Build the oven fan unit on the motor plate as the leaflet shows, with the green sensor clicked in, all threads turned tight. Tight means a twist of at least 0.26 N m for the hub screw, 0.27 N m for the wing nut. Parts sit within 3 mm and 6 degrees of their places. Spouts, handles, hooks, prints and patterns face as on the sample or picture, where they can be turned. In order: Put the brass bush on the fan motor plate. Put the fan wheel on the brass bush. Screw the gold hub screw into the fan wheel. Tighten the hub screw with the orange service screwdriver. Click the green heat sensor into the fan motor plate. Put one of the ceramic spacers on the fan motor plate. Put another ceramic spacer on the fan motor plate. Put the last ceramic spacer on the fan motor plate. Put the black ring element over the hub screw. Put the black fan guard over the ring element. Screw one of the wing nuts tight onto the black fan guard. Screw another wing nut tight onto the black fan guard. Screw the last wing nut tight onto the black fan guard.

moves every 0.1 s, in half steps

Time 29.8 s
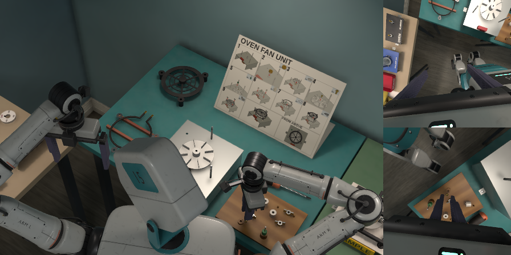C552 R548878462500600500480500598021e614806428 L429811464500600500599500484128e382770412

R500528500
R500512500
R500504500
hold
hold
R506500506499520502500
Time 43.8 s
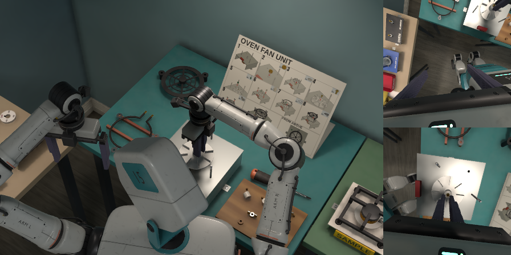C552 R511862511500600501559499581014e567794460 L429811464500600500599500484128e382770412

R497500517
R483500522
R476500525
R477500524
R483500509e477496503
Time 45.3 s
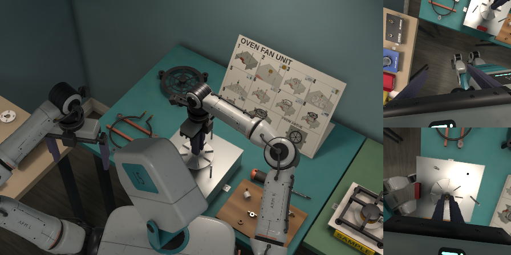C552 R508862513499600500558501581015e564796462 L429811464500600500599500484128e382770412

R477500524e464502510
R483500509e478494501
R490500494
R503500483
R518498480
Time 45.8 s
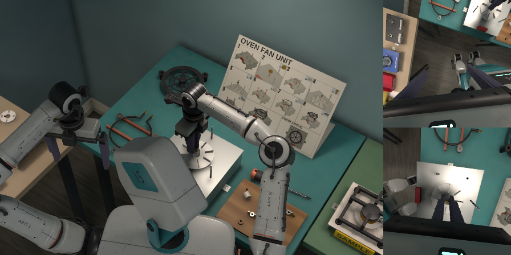C552 R506862514500600501559499581015e561795462 L429811465500600500599500484128e382770412

R524498475
R525500477
R519500490
R512500507
R497500517
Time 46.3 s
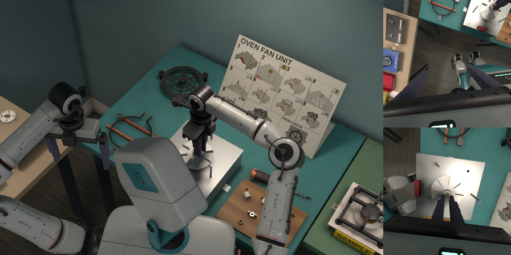C552 R511862511500600500558500581015e567795461 L429811464500600500599500484128e382770412

R484500521
R476500525
R474500524
R483500509
R491500492e493490496
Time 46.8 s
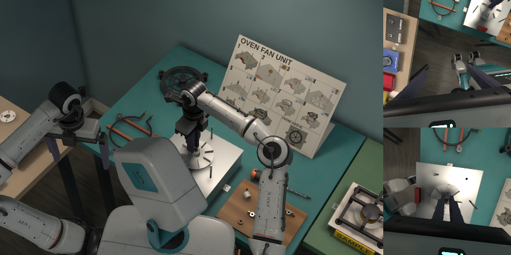C552 R505862515500600500559500581014e560797463 L429811464500600500599500484128e382770412

R503500483
R516500479
R524500475
R525500477
R518500492
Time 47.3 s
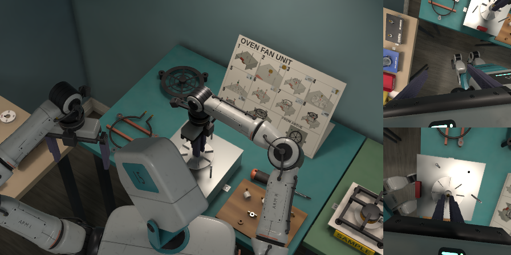C552 R510862511500600501559499581014e566794460 L429811464500600500599500484128e382770412

R511500509
R496500519
R483500522
R476500525
R477500524
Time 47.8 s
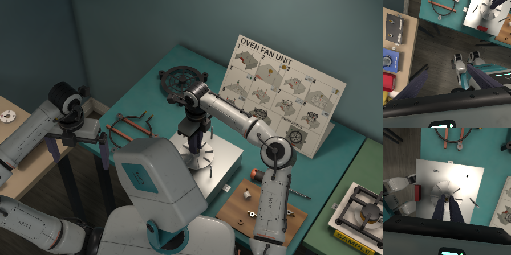C552 R507862514500600499558501581015e562796462 L429811464500600500599500484128e382770412

R483500509
R487500495e495490497
R500500484e511486493
R518500480e527490490
R527500474e532492488
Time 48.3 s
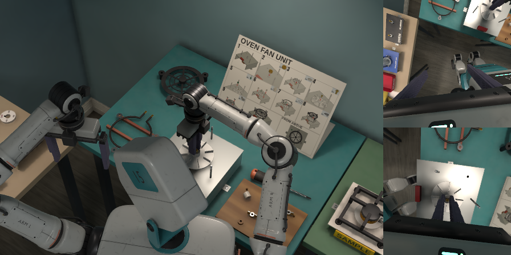C552 R507862513500600501559499581015e563795462 L429811465500600500599500484128e382770412

R526498476
R519500490
R516500505
R499500518498500499500
R484500521
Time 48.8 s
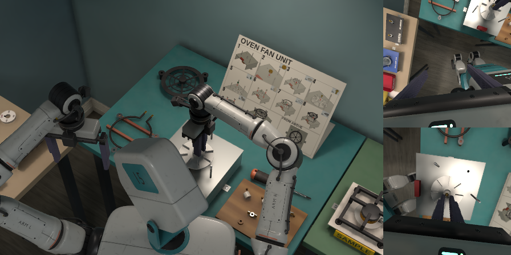C552 R511862512501600499558501581015e565795461 L429811464500600500599500484128e382770412

R472500528
R463500532
R479502516
R495500497
R508500486
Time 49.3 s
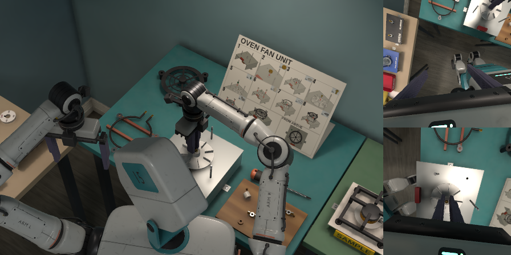C552 R506862514500600500558500581014e560796463 L429811464500600500599500484128e382770412

R516500488
R512500495
hold
hold
R498500499500500500486
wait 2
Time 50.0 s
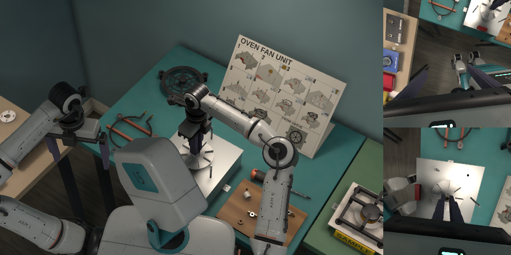C552 R508862513500600500559500581014e563796462 L429811464500600500599500484128e382770412

hold
hold
hold
R500500500500508500500
R500500500500544500500e494486494
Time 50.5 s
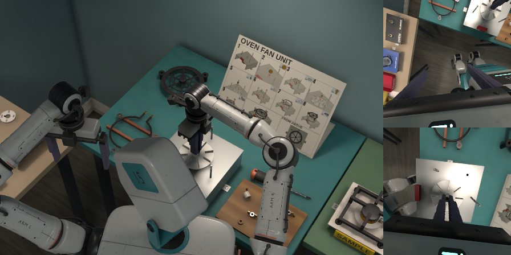C552 R508862513500600500564500577010e563796462 L429811464500600500599500484128e382770412

R500500500500584500500
R500500500500602500500e489480491
R500500500500606500500
R500500500500606500500e489480491
R500500500500598500500
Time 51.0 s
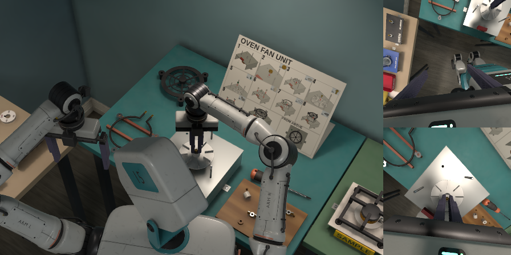C552 R508862513500600500600500493010e561790459 L429811464500600500599500484128e382770412

R498500499500562500500
R498500499500522500500
hold
hold
R500500500500500500511
hold
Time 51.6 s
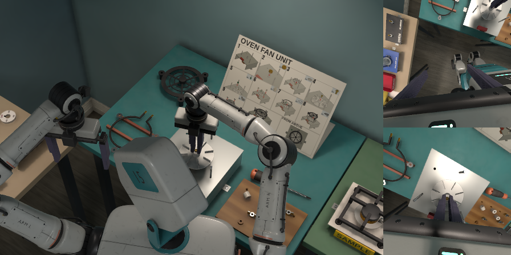C552 R508862513500600500597500474010e560789459 L429811464500600500599500484128e382769412

hold
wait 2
R500500500
hold
hold
R504474500498496499500
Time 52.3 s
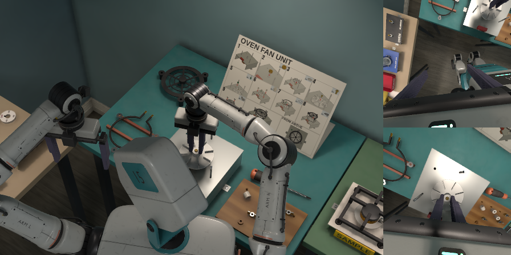C552 R508862513500600500597499475020e560789459 L429811464500600500599500484128e382769412

R515452497497488498540
R545464489492470498500e519492490
R576492484487450495500e536504493
R593512482483440493500e542514499
R595522483482436492500e543520502
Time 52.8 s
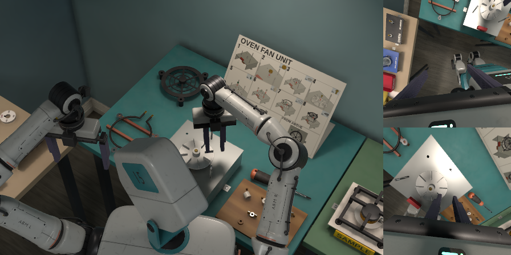C552 R526857509507599490599495515046e567789457 L429811464500600500599500484128e382770412

R593526482483436490500e541520501
R595526483483436490500e540518498
R595524483482436492500e540516495
R597524484482438492500e540514491
R597526484483438490500e541514489
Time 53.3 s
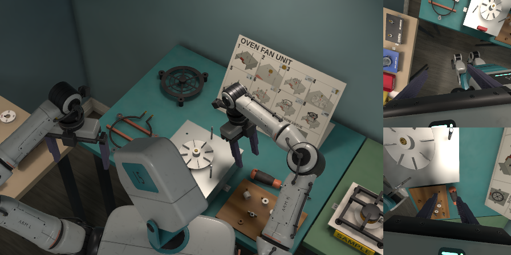C552 R552865505523596483571495570060e579794456 L429811464500600500599500484128e382770412

R590528487483440490500e539514488
R570540490486452492500
R548550493491468495500
R525544496495484497500
R507532500498494499500
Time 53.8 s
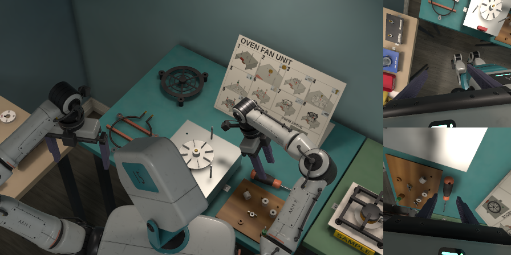C552 R567876503534593483544500590060e587799454 L429811464500600500599500484128e382770412

R500516500
hold
R500500500
hold
R499502502500500500486
R496514502
R494528503500502500500
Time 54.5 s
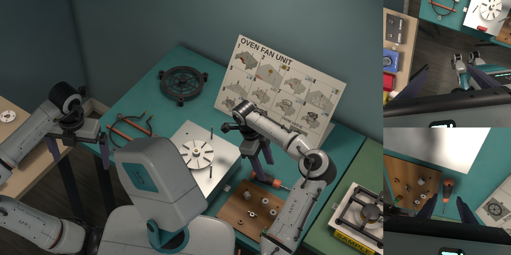C552 R566878503534593484544500590060e587801455 L429811464500600500599500484128e382770412

R496534502
R499534502e496510507
R499532502
R498528499
R498522499
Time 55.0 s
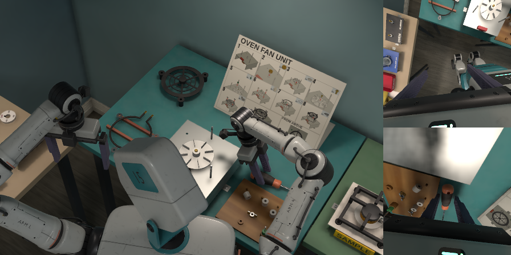C552 R566887503534593483545500589046e587804457 L429811464500600500599500484128e382770412

R500516500
R500510500
hold
hold
R500490500
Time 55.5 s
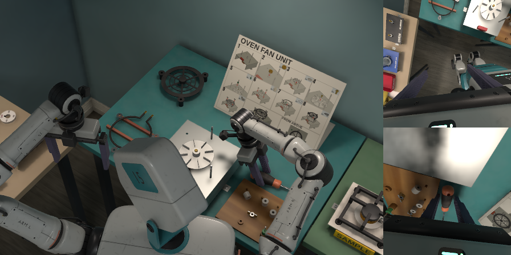C552 R566888503534593483545500589046e587805457 L429811464500600500599500484128e382770412

R500468500
R500452500
R500452500e497474489
R501464503
R500478500
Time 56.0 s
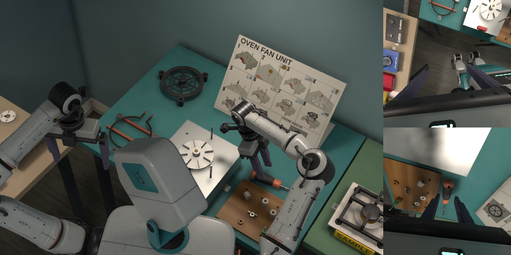C552 R566878503533593483545500589046e586800455 L429811464500600500599500484128e382770412

R500490500
hold
hold
R501516498500498500494
R502530497
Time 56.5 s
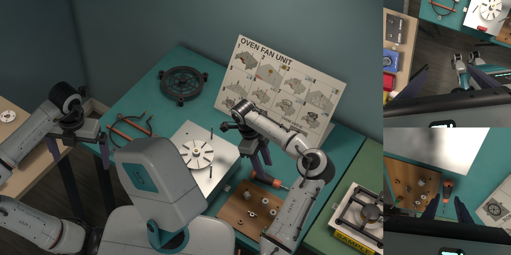C552 R566878503534593484544500590046e587800455 L429811464500600500599500484128e382770412

R504532498
R500530500
R500530500
R500528500
R500524500
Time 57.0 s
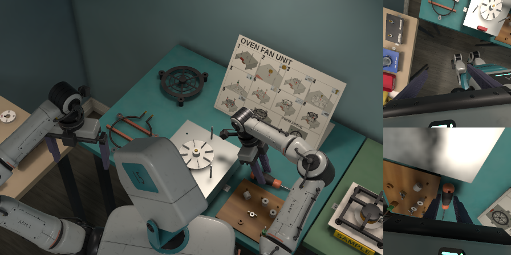C552 R566887503534593484544500590040e587805456 L429811464500600500599500484128e382770412

R500520500
R500512500
hold
hold
hold
R500500500500498500460
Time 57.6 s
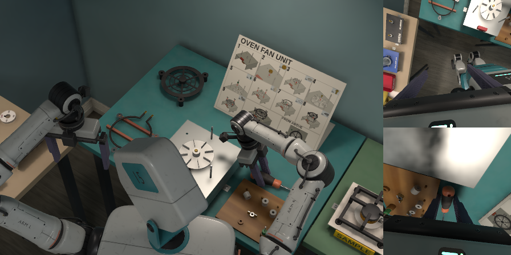C552 R566889503534593484544500590040e588806457 L429811464500600500599500484128e382770412

hold
hold
hold
hold
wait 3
R500470500e497480494
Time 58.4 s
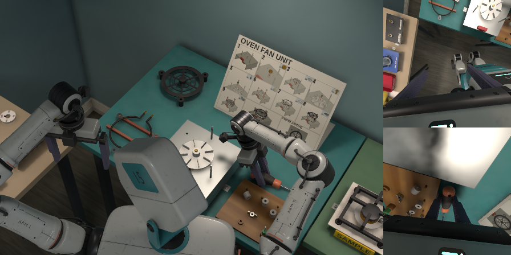C552 R566889503534593484543500590034e588806457 L429811464500600500599500484128e382770412

R500440500e498468487
R490422501504502505500e504464481
R479414504509506512500e510464475
R458412508519508523500e520462465
R441414510528510532500e529468457
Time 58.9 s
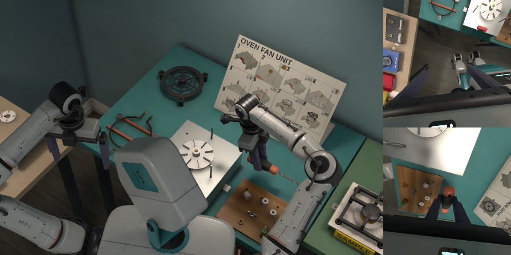C552 R559866504521598494548495588034e590796450 L429811464500600500599500484128e382770412

R429416512534512538500e536476454
R422418515535514543500e539484453
R418418518536516546500e539488453
R418416518537516544500
R421412517537514544500
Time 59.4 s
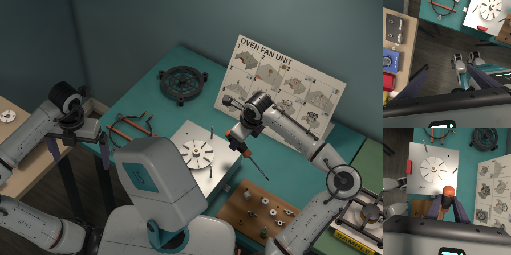C552 R537843509482594528563489577034e600791437 L429811464500600500599500484128e382770412

R421410517539514545500
R421410517539514545500e526500462
R424408516539514545500e519496467
R426406517539514545500e513494473
R428410516538514543500
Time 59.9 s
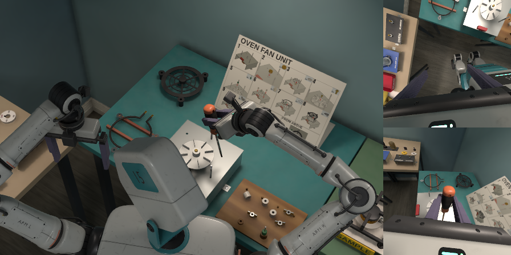C552 R516817513454562563577493563034e606791428 L429811464500600500599500484128e382769412

R437436512534514538500
R449468508526510531500
R471504502514504520500
R491532499
R500536500
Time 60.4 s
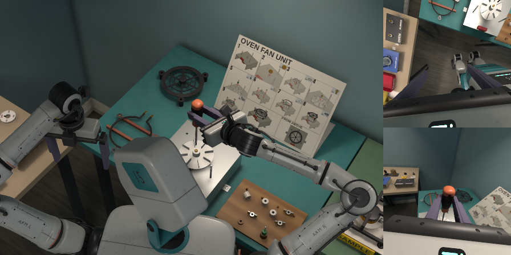C552 R507815514448542574582499558034e607791427 L429811464500600500599500484128e382770412

R502526501
R502514501
R500506500
hold
hold
R500506500e499498497
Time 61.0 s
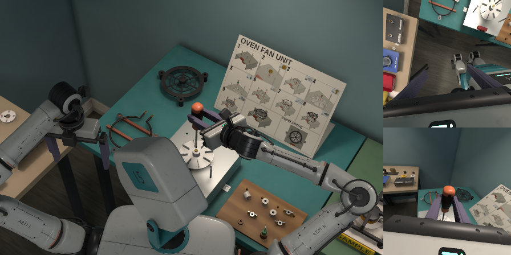C552 R507818514448542574582499558034e608792428 L429811464500600500599500484128e382770412

R500514500e501500498
R500514500e502504501
R502512501e502504501
R502510501
R500508500
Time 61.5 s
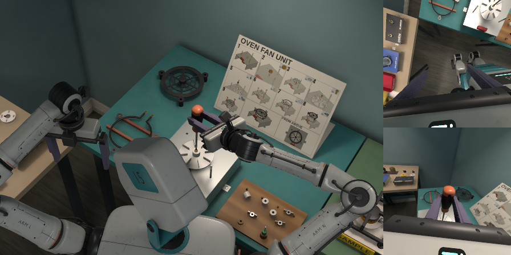C552 R507821514448542574582499558034e608793428 L429811464500600500599500484128e382770412

R499506502
hold
hold
R501506503500516500500
R501506503500530500500
R501506503500536500500
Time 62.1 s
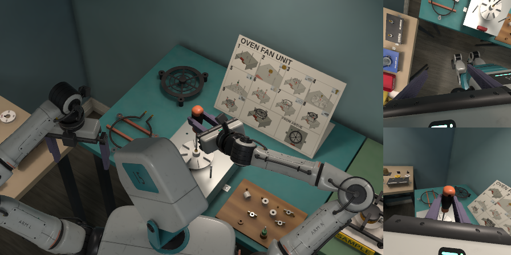C552 R507821514457542580588499548034e605790430 L429811464500600500599500484128e382770412

R502506504500534500500
R506506506500528504500
hold
R506506506499516502500
hold
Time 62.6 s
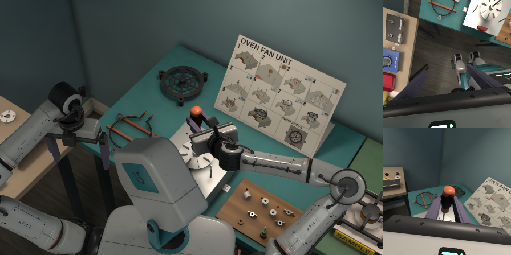C552 R507821514466541584592498539035e600787432 L429811464500600500599500484128e382770412

hold
R507488504499508502500
R507468504497504501500e496484486
R510440503497502498500e492472477
R516420496496500491500
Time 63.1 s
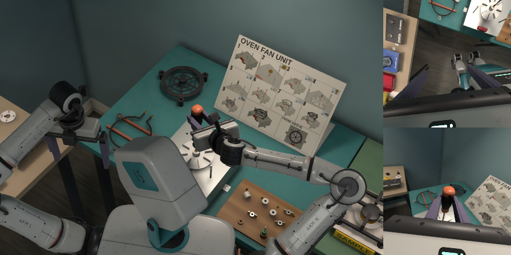C552 R507818516465544582592500540035e601786431 L429811465500600500599500484128e382770412

R540462484482492476500
R560548488464482466500
R573580494459478463500
R574584487457478462500
R573582482458478460500
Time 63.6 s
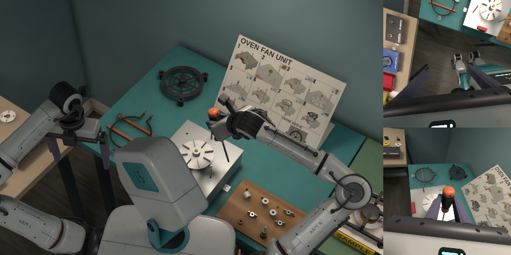C552 R524826512472576559583487555035e603788430 L429811464500600500599500484128e382770412

R573582485457478459500
R577580487457480459500e475504536
R578578485458480460500e472502537
R579576483458478460500e469506542
R581574484458478460500e464510546
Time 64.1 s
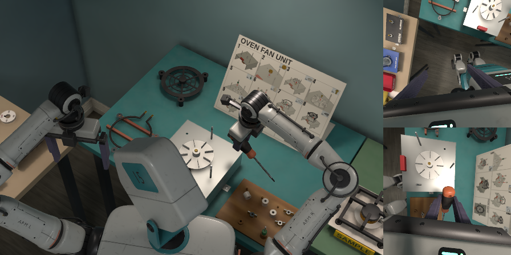C552 R545848508498598519563487577035e597790440 L429811464500600500599500484128e382770412

R581572487458478460500
R579572488460480461500
R569576489465482464500
R555582493473486471500e470530540
R533586496484492484500e484530528
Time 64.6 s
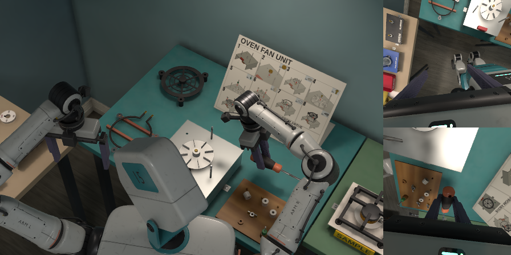C552 R565869504530594486545499589035e587797453 L429811464500600500599500484128e382770412

R514584499494496494500
R505574499499498497500
R501562498
R499542502
R500524500
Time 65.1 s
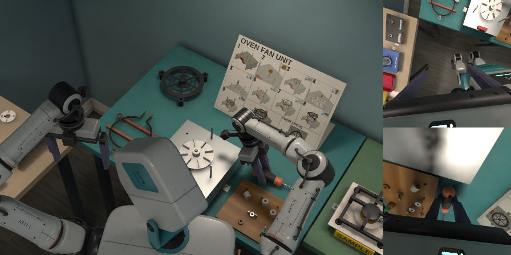C552 R567888504534593484544500590035e588806457 L429811464500600500599500484128e382770412

hold
R498502499
hold
hold
R500500500500500500511
hold
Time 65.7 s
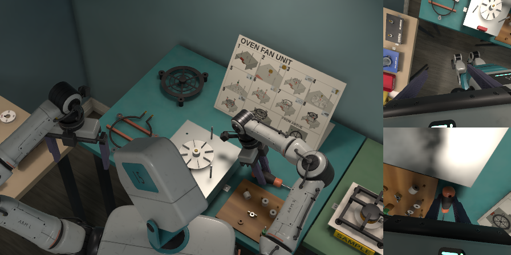C552 R567889504534593484544499590035e588806457 L429811464500600500599500484128e382770412

hold
hold
hold
hold
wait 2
R500470500
